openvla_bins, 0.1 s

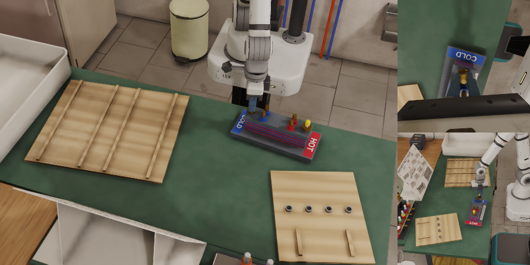R 168 -85 1506, 0 68 73, 8 -73 68, 14. Base. Camera 1156, 0 -68 -74

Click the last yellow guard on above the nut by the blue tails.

128 128 128 128 128 128 58 128 128 128
